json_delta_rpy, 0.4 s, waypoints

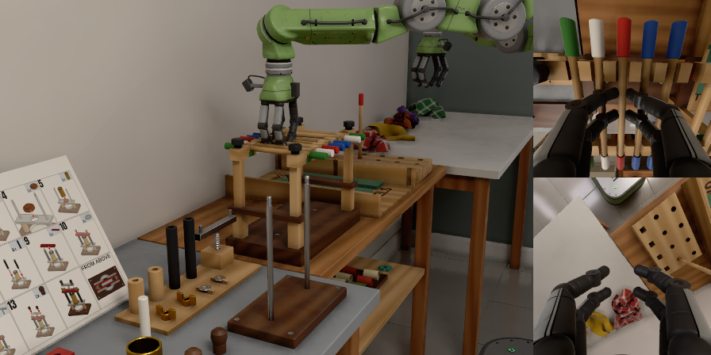R 504 -347 1038, 1 3 -100, 56 83 3, 33, tips 18 -25 146, 18 25 147, -18 24 146, -18 -25 147. L 597 527 1000, 1 0 -100, 0 -100 0, 6, tips 18 11 146, 18 -11 146, -18 -11 147, -18 11 147. Base. Camera -85 1771 1301, 48 -84 -26, -87 -49 -2

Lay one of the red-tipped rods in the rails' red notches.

{"right": {"position": {"x": -0.2, "y": -0.2, "z": 0.0}, "thumb": {"thumb_x": 0.0, "thumb_y": -0.5, "thumb_z": 0.0}, "index": {"index_x": 0.0, "index_y": 0.2, "index_z": -0.2}, "middle": {"middle_x": 0.0, "middle_y": -0.8, "middle_z": 0.6}, "ring": {"ring_x": 0.0, "ring_y": 0.5, "ring_z": -0.3}}, "left": {"position": {"x": -0.4, "y": -0.5, "z": -1.8}, "rotation": {"roll": 0.4, "pitch": -0.5, "yaw": 0.0}, "grip": 0.00, "thumb": {"thumb_x": 0.0, "thumb_y": -11.9, "thumb_z": -5.3}, "index": {"index_x": 0.0, "index_y": 17.0, "index_z": -7.5}, "middle": {"middle_x": 0.0, "middle_y": 18.3, "middle_z": -8.4}, "ring": {"ring_x": 0.0, "ring_y": -18.7, "ring_z": -8.5}}, "base": {"forward": -0.1, "left": 0.0, "turn_left": 0.0}}
